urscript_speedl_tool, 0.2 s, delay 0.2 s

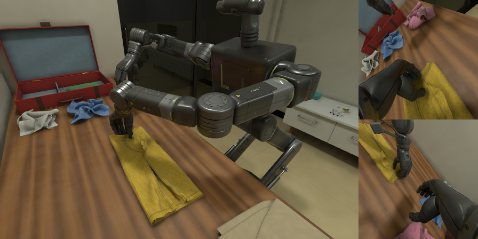R -224 319 861, 1 100 0, -56 0 -83, 60, tips 15 9 125, 21 84 125, 4 84 125, -13 85 122, -27 87 109. L -209 454 664, 6 99 -9, 54 -11 -83, 33, tips 15 -22 124, 21 -70 125, 4 -71 125, -12 -71 121, -27 -73 110. Base. Camera 471, 0 51 86, 100 0 0

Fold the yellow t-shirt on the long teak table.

speedl(in_tool([0.000, 0.000, 0.000, 0.00, 0.00, 0.00]), a=5) # right
rq_move(96) # right
set_thumb([0.000, 0.000, 0.000]) # right
set_index([0.000, 0.000, 0.000]) # right
set_middle([0.000, 0.000, 0.000]) # right
set_ring([0.000, 0.000, 0.000]) # right
set_little([0.000, 0.000, 0.000]) # right
speedl(in_tool([0.002, 0.006, 0.002, 0.00, 0.00, 0.00]), a=5) # left
rq_move(202) # left
set_thumb([0.000, -0.011, 0.001]) # left
set_index([0.000, 0.016, -0.001]) # left
set_middle([0.000, 0.020, 0.000]) # left
set_ring([0.000, 0.022, 0.000]) # left
set_little([0.000, 0.022, 0.000]) # left
set_base([0.000, 0.000, 0.00])
